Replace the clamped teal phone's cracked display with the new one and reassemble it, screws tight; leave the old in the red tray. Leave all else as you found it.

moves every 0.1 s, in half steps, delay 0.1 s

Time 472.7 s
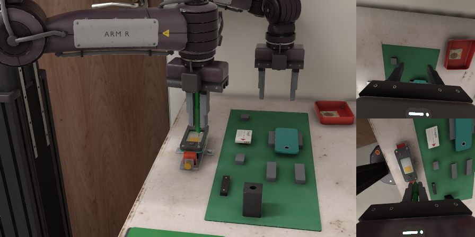C525 R506601458500600500593500463013e435541424 L556610509500600500598500480062e478538539

R498498500
R498502500
hold
hold
hold
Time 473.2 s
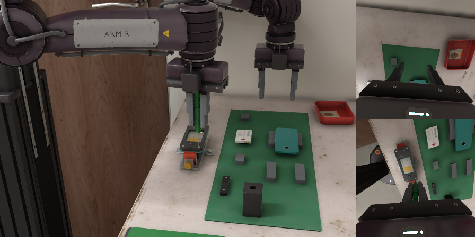C525 R506601458500600500593500463013e435541424 L556610509500600500598500480062e478538539

R498498500
R498496500
R498498498
R498502498
hold
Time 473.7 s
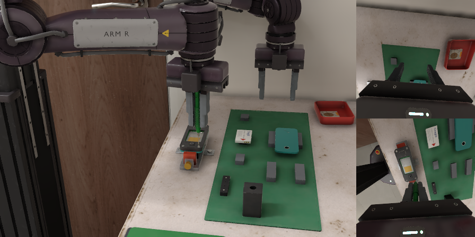C525 R506601458500600500593500463013e435541424 L556610509500600500598500480062e478538539

hold
hold
R498496500
R498494500
hold
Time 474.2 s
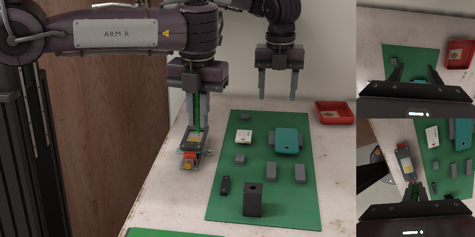C525 R506600458500600500593500463013e435541425 L556610509500600500598500480062e478538539

R498500500
hold
hold
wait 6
R498500500
R498502500500500498500
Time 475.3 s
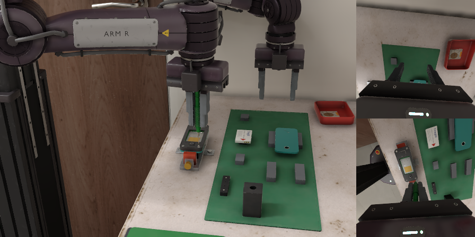C525 R506600458500600500593500463013e435541424 L556610509500600500598500480062e478538539

hold
hold
hold
hold
R498498498
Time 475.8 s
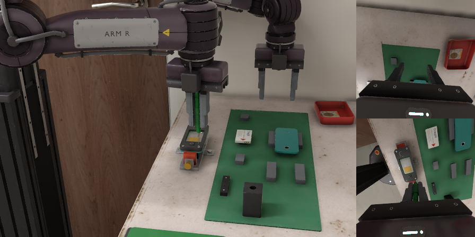C525 R506601458500600500593500463013e435541423 L556610509500600500598500480062e478538539

R498496498
R498498500
R498502500
hold
hold
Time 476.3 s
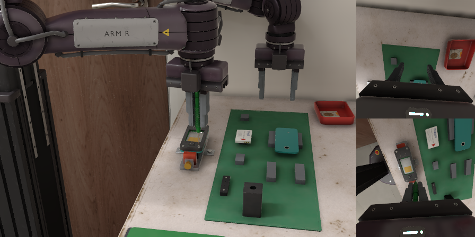C525 R506601458500600500593500463013e435541423 L556610509500600500598500480062e478538539

hold
hold
R498498500
R498496500
R498498498
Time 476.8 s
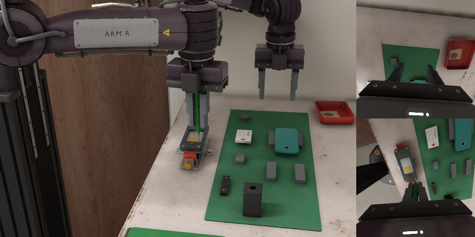C525 R506601458500600500593500463013e435541423 L556610509500600500598500480062e478538539

R498502498
hold
hold
hold
hold
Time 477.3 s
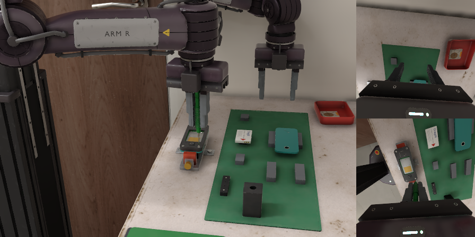C525 R506601458500600500593500463013e435541423 L556610509500600500598500480062e478538539

R498498500
R496496500
R498498500
R498502498
R498502498
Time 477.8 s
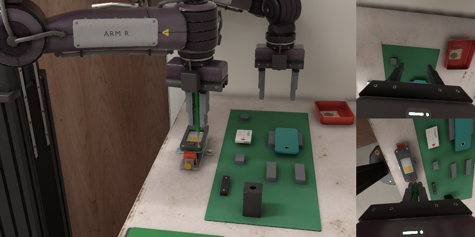C525 R506601458500600500593500463013e435541423 L556610509500600500598500480062e478538539

hold
hold
hold
R498498500
R498496500
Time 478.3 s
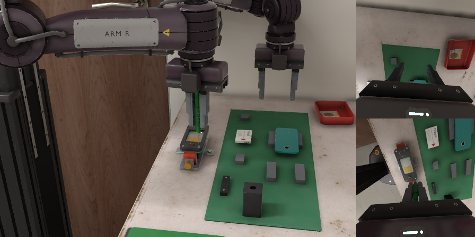C525 R506601458500600500593500463013e435541423 L556610509500600500598500480062e478538539

R498498500
R498502498
R498502498
hold
hold
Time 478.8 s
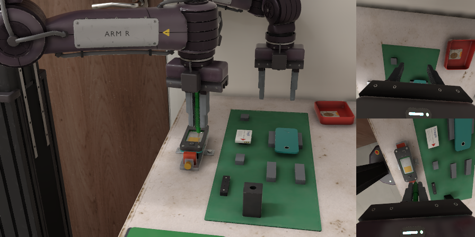C525 R506601458500600500593500463013e435541422 L556610509500600500598500480062e478538539

hold
R498498500
R498496500
R498498498
R498502498
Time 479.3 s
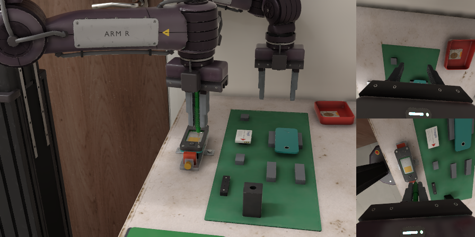C525 R506600458500600500593500463013e435541423 L556610509500600500598500480062e478538539

hold
hold
hold
R498496500
R498494500
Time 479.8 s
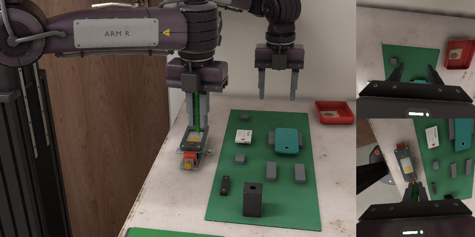C525 R506601458500600500593500463013e435541423 L556610509500600500598500480062e478538539

R498490500
R498488498
hold
hold
hold
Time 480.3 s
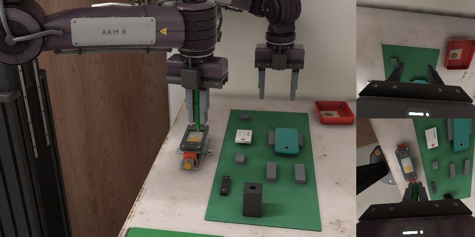C525 R506599458500600500593500463013e434541426 L556610509500600500598500480062e478538539

hold
R498502500
R498506500
R498508498
hold
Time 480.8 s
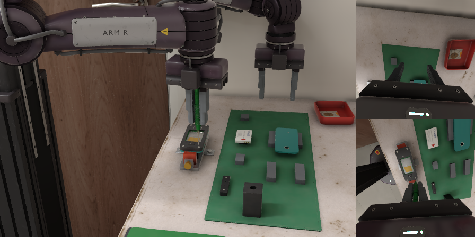C525 R506600458500600500593500463013e435541424 L556610509500600500598500480062e478538539

R498500500
hold
R498500500
hold
hold
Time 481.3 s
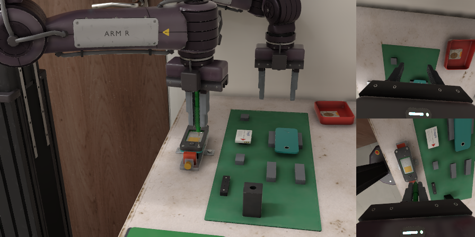C525 R506601458500600500593500463013e435541423 L556610509500600500598500480062e478538539

hold
hold
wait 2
R498500498
R498502498
hold
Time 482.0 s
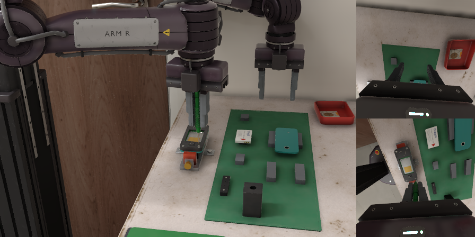C525 R506601458500600500593500463013e435541423 L556610509500600500598500480062e478538539

hold
hold
R498498500
R498496500
R498498500
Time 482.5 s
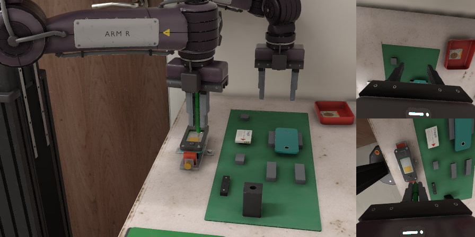C525 R506601458500600500593500463013e435541423 L556610509500600500598500480062e478538539

R498502500
R498502498
hold
hold
hold
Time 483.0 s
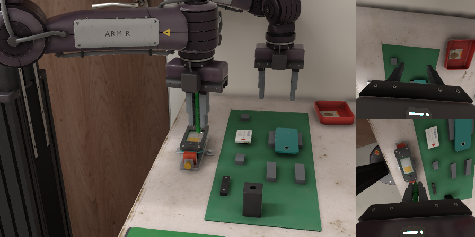C525 R506601458500600500593500463013e436541423 L556610509500600500598500480062e478538539

R498498500500500502500
R498496498
R498498498
R496502500
hold
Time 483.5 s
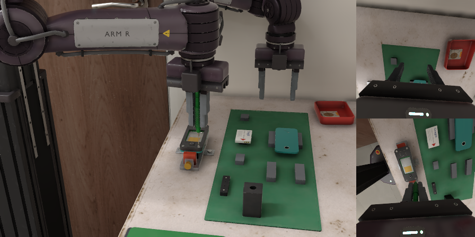C525 R506601458500600500593500463013e435541424 L556610509500600500598500480062e478538539

hold
hold
R498498500
R500496500
R500498498
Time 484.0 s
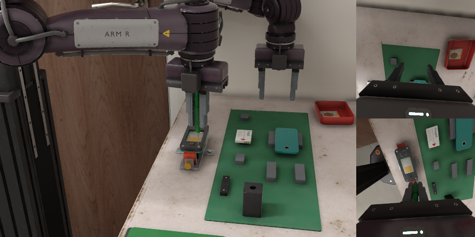C525 R506601458499600500593501463013e435541425 L556610509500600500598500480062e478538539

R498502498
hold
hold
hold
R498498500
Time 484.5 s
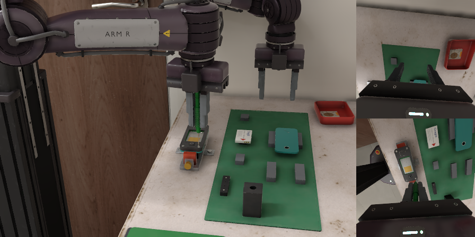C525 R506601458500600500593500463013e435541424 L556610509500600500598500480062e478538539

R498496500
R498498500
R498502500
hold
hold
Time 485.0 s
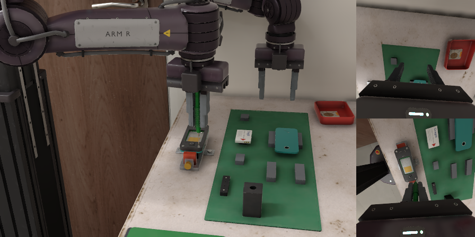C525 R506601458499600500593500463013e436541424 L556610509500600500598500480062e478538539

hold
R498498500
R498496498
R498498498
R498502500
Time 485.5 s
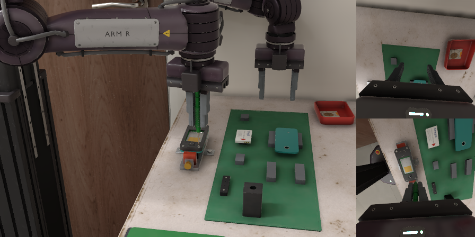C525 R506601458499600500593501463013e435541425 L556610509500600500598500480062e478538539

hold
hold
hold
hold
hold
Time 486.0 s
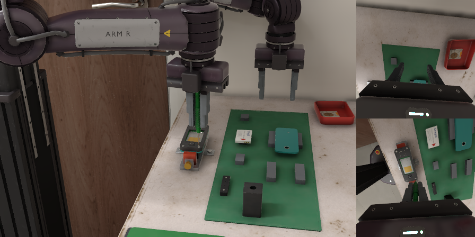C525 R506601458499600500593501463013e436541424 L556610509500600500598500480062e478538539

R498496498
R498494498
hold
R498500500
hold
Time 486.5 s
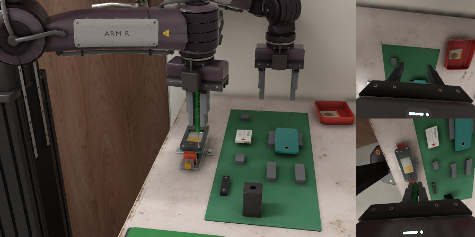C525 R506600458499600500593501463013e435541425 L556610509500600500598500480062e478538539

hold
hold
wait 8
R498500500500500498500
R498502500
R498502498
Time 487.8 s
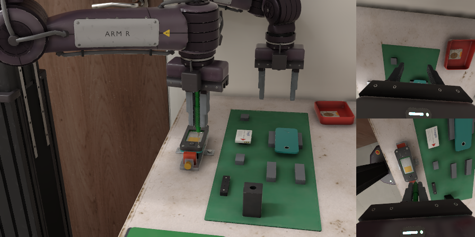C525 R506601458500600500593500463013e436541423 L556610509500600500598500480062e478538539

hold
hold
hold
R498498500
R498496500
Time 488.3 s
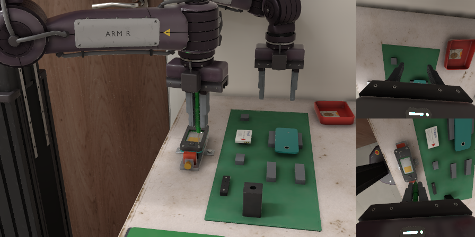C525 R506601458500600500593500463013e436541423 L556610509500600500598500480062e478538539

R498498498
R498502498
Re498502496
R498500500
hold
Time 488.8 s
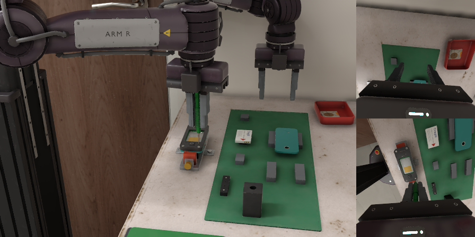C525 R506601458500600500593500463013e435541423 L556610509500600500598500480062e478539539

hold
hold
R498502498
hold
hold
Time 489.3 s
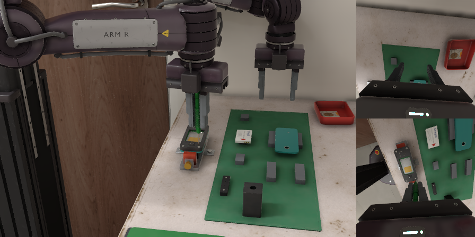C525 R506601458500600500593500463013e435541423 L556610509500600500598500480062e478539539

hold
hold
R498500500500508500500
R498500500500550500500
R498502498500594500500
R496502498500614500500
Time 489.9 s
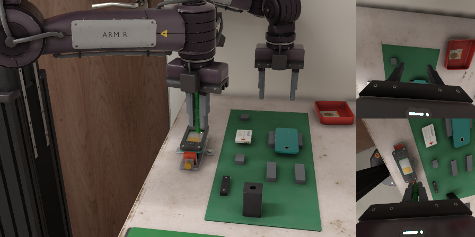C525 R506601458500600500580500440013e433541422 L556610509500600500598500480062e478539539

R496502498500618500500
R498504498500618500500
R496504498500620500500
R496504498498618500500
R496504498500618500500
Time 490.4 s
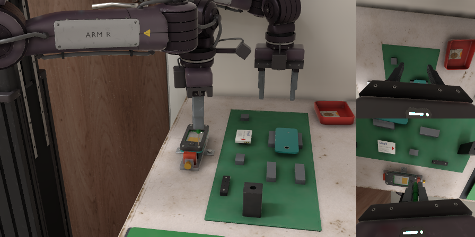C525 R506601458500600500482500402013e427541419 L556610509500600500598500480062e478539539

R498504498500620500500
R498504498498618500500
R498504498500618500500
R498504498500620500500
R496504498500620500500
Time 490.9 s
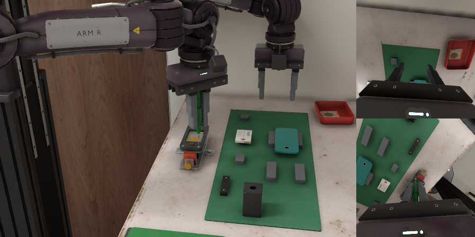C525 R506601458500600500403500474013e425541417 L556610509500600500598500480062e478539539

R496504498500618500500
R498504498500618502500
R498504498500620502500
R496504498500620500500
R496504498500618500500
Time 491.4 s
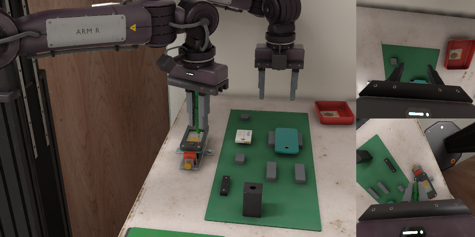C525 R506601458500600500435500576013e426541417 L556610509500600500598500480062e478539539

R496504498500618502500e522502514
R496504498500620502500
R496504498500620500500
R496504498500620500500
R498504498500618502500
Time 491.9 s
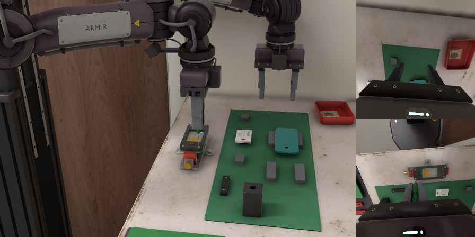C525 R506601458501600500540499592013e431541420 L556610509500600500598500480062e478538539

R498504498500620502500
R496504498500620500500e510500512
R496504500500620500500e498500506
R496504498500618500500e496500506
R496504498500618500500e496498508
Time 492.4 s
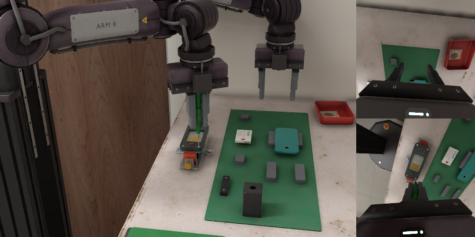C525 R506601458500600500600500503013e434541422 L556610509500600500598500480062e478538539

R498504498500620500500e498500506
R498504498500620502500e500500504
R498504498500618500500e498500504
R496504498500608500500e498500506
R498500498500552500500
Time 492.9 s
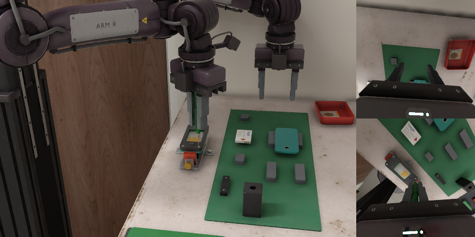C525 R506601458500600500547500412013e434541422 L556610509500600500598500480062e478538539

R498496500500486500500
R498496500500432500500
R498496498500398500500
R498498498500386500500
R498498500500384500500
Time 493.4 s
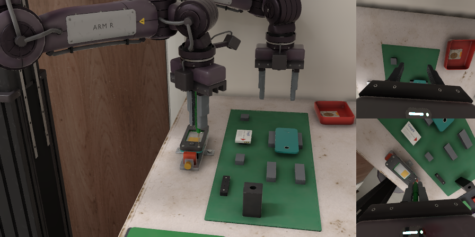C525 R506601458500600500580500440013e431541418 L556610509500600500598500480062e478539539

R498498500502382498500
R498498500502382500500
R498498500500382500500
R498500498500384500500
R498500498502384500500
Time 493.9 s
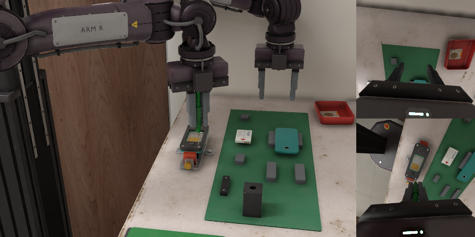C525 R506601458500600500589500546013e427541417 L556610509500600500598500480062e478539539

R498498500502384500500
R498498500500382500500
R498498500500382500500
R498500500500384500500
R498500500500384500500
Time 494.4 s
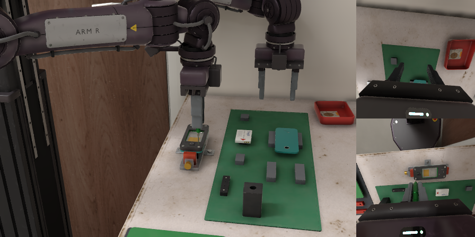C525 R506601458499600500497500600013e425541418 L556610509500600500598500480062e478539539

R500498500502382500500
R500498500502382500500
R498500500500382500500
R498500500500382498500
R498498498500384500500
